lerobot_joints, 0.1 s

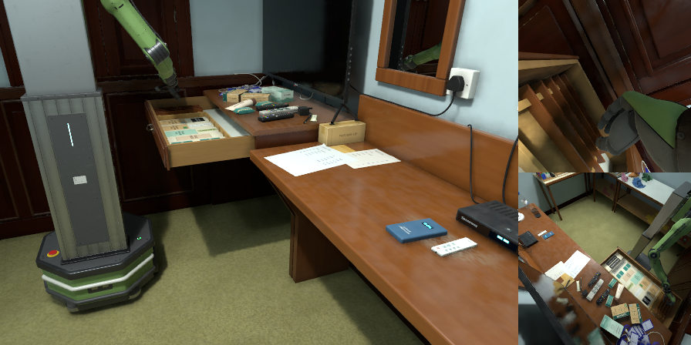R joints -10 35 73 -13 8, 449 -488 797, 26 -45 -85, 97 14 22, 13, tips 15 33 124, 23 61 125, 7 61 125, -10 40 66. Torso joints 817. Base. Camera -1662 -228 1226, 87 -31 -39, -33 -94 0
{"j1.pos": -9.8, "j2.pos": 35.0, "j3.pos": 73.5, "j4.pos": -12.8, "j5.pos": 8.0, "grip.pos": 13, "thumb_x.pos": 14.8, "thumb_y.pos": 33.0, "thumb_z.pos": 124.2, "index_x.pos": 23.3, "index_y.pos": 60.9, "index_z.pos": 125.5, "middle_x.pos": 6.6, "middle_y.pos": 60.8, "middle_z.pos": 125.2, "ring_x.pos": -9.8, "ring_y.pos": 40.0, "ring_z.pos": 65.7, "t1.pos": 817.2, "forward.pos": 0.0, "left.pos": 0.0, "turn_left.pos": 0.0}

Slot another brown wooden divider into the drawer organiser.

{"j1.pos": -9.6, "j2.pos": 34.8, "j3.pos": 73.0, "j4.pos": -12.5, "j5.pos": 7.8, "grip.pos": 13, "thumb_x.pos": 14.3, "thumb_y.pos": 33.1, "thumb_z.pos": 124.3, "index_x.pos": 23.2, "index_y.pos": 60.8, "index_z.pos": 125.5, "middle_x.pos": 6.6, "middle_y.pos": 60.5, "middle_z.pos": 125.1, "ring_x.pos": -9.8, "ring_y.pos": 40.3, "ring_z.pos": 65.7, "t1.pos": 817.2, "forward.pos": -0.6, "left.pos": 0.0, "turn_left.pos": 0.0}
